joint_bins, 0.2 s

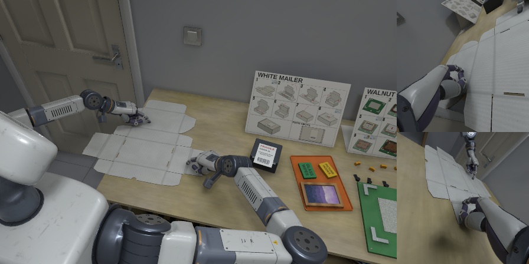R joints 43 72 -62 110 97 -35 -34, 491 -247 -3, 11 16 -98, 56 81 20, 0, tips 32 78 95, 29 111 121, 6 40 64, -10 38 59, -22 38 54. L joints 67 34 -78 74 93 -38 -28, 667 91 -3, 12 -17 -98, -56 80 -21, 0, tips 33 -78 95, 29 -108 121, 5 -40 64, -10 -37 59, -22 -37 55. Torso joints 538. Base. Camera -140 -375 894, 67 15 -72, 24 -97 2

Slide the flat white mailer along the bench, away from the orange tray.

132 118 127 126 115 125 142 0 128 128 128 128 128 128 128 128 128 128 128 128 128 128 128 127 127 134 117 138 122 112 0 128 128 128 128 128 128 128 128 128 128 128 128 128 128 128 128 128 128 128
